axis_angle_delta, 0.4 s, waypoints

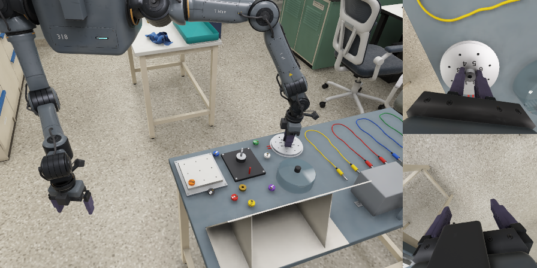R 463 -3 857, 0 0 -100, 0 -100 0, 94. L 64 765 845, 1 0 -100, 100 0 1, 25. Base. Camera 1034 444 1717, -75 -4 -66, -6 100 1

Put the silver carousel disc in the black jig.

right position: 0.0 0.0 0.0
left position: 0.9 -1.6 5.3; rotation: 0.00 0.00 1.00 14.6; gripper: 0.1
base: 0.0 0.0 0.0
